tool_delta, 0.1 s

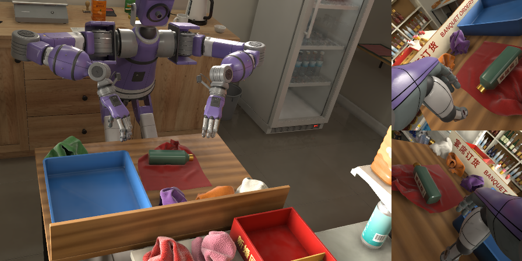R -157 813 1264, 1 100 0, 74 -1 -68, 85, tips 15 -3 124, 21 96 125, 4 97 125, -13 98 122. L 167 796 1319, 0 100 0, 11 0 99, 40, tips 15 -19 124, 21 -74 125, 4 -75 125, -12 -74 121. Base. Camera 927, 8 52 85, 99 -16 0

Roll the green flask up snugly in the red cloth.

R500500501500500500499t500501500i501501500r500500499 L471486498500500502499t500500500i500500500m500500500r500500500 B500500500
